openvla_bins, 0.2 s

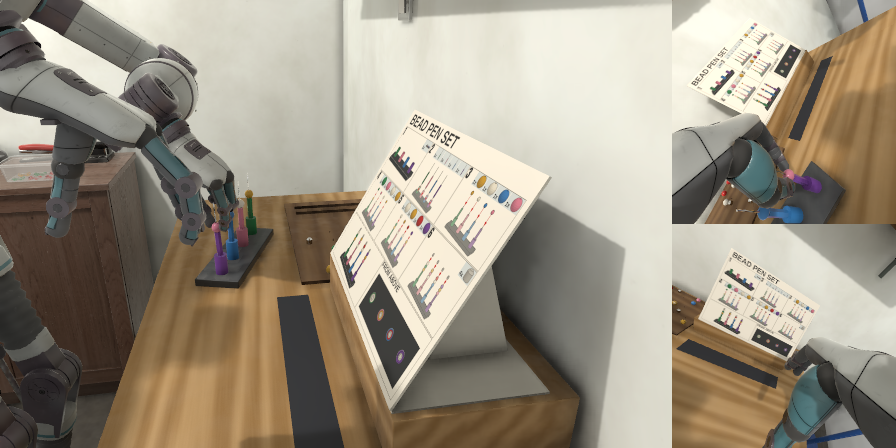R -225 -2 536, 0 93 36, 100 0 -1, 119, tips 21 -14 152, 30 130 154, 6 130 155. L -231 -7 981, 11 84 53, -89 -16 43, 5, tips 22 -39 153, 24 -73 155, 9 -55 80. Base. Camera 482, -1 -93 -37

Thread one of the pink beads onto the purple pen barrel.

128 128 128 128 128 128 255 128 128 128 128 128 128 128 128 128 128 128 128 128 126 127 11 127 129 128 128 126 128 128 128 128 128 128 128
